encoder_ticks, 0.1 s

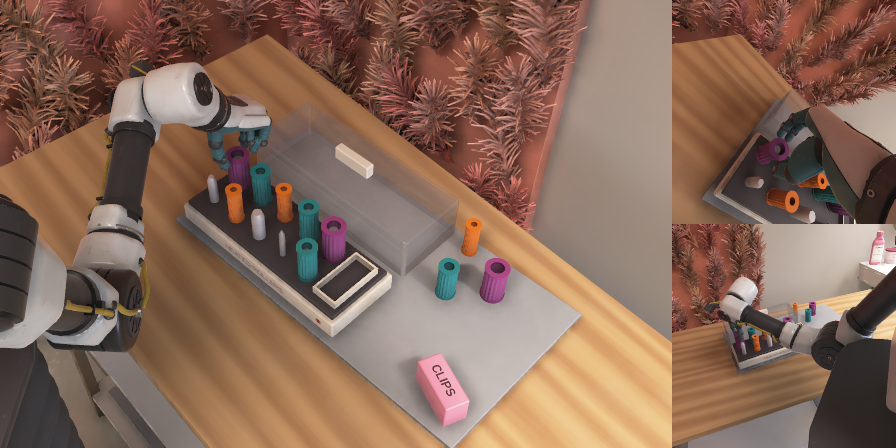R joints 24 1 82 -20 -76 35, 562 -295 935, 0 0 -100, 81 -58 -1, 39, tips 16 19 124, 25 72 126, 6 73 125, -10 43 56, -22 41 51. Torso joints 453. Base. Camera -393 -491 1875, 66 3 -75, 5 -100 1
2326,2057,2976,1818,1189,2448,39,16,19,124,25,72,126,6,73,125,-10,43,56,-22,41,51,453,0,0,2048

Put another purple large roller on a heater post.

2336,2084,3021,1849,1139,2427,45,15,17,124,24,76,126,6,77,125,-10,41,62,-21,39,56,453,0,0,2048
